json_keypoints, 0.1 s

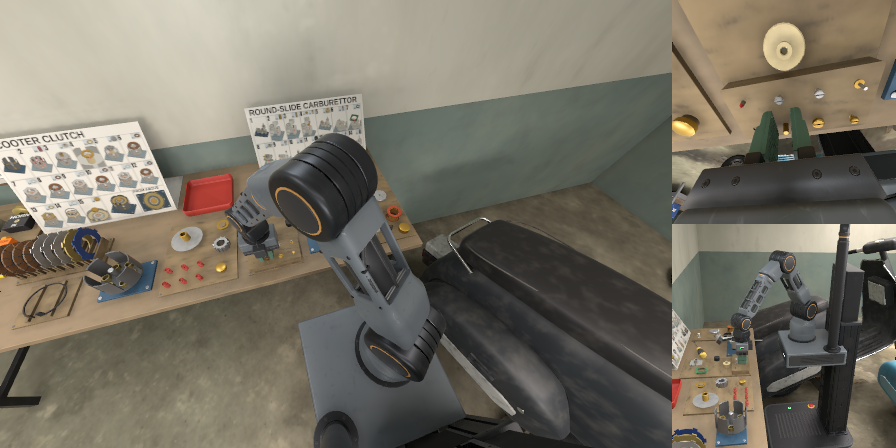R 398 248 40, 0 0 -100, -2 -100 0, 19. Base. Head -17 54. Camera 11 145 650, 57 -17 -80, -29 -96 0
{"arm": {"points": [398.5, 248.5, 159.5, 398.8, 267.7, 39.5, 397.9, 229.2, 39.6]}, "base": [0.0, 0.0, 0.000], "head": [-0.295, 0.935]}

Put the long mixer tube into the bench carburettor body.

{"arm": {"points": [398.3, 248.5, 159.4, 398.5, 258.5, 39.4, 398.0, 238.5, 39.4]}, "base": [0.1, 0.0, 0.000]}
